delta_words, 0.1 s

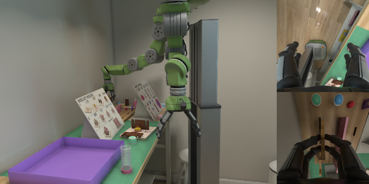R -250 379 1896, 3 100 2, 97 -2 -24, 2, tips 19 -9 146, 18 9 146, -18 9 146, -18 -10 146. L 141 306 866, 0 100 0, -100 0 -5, 126, tips 18 74 147, 18 -74 147, -18 -74 147, -18 74 147. Base. Camera 496, -1 16 99, 100 3 0

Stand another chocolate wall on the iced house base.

R left 9 down 17 away 10 tipleft 2 close 2t500513494i500481491m500480490r500519491 L right 0 tipaway 0 B500500500
